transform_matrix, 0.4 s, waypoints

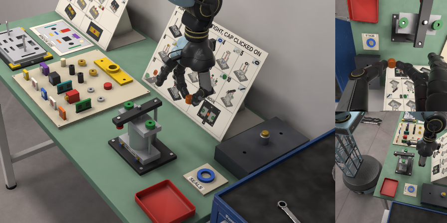R 734 -276 211, -1 1 -100, -1 100 1, 18, tips 0 -20 175, 30 102 174, 0 21 177, -30 102 174. Base. Camera -7 -1116 981, 50 63 -60, 80 -60 4
matrix: -1.000 -0.006 -0.008 0.734 -0.006 1.000 0.008 -0.276 0.008 0.008 -1.000 0.211; gripper: 0.018; thumb: 0.000 -0.020 0.175; index: 0.030 0.102 0.174; middle: 0.000 0.021 0.177; ring: -0.030 0.102 0.174
base: 0.000 0.000 0.000

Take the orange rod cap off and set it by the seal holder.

matrix: -1.000 -0.006 0.001 0.753 -0.006 1.000 0.002 -0.290 -0.002 0.002 -1.000 0.119; gripper: 0.003; thumb: 0.000 -0.003 0.168; index: 0.030 0.100 0.174; middle: 0.000 -0.006 0.165; ring: -0.030 0.100 0.174
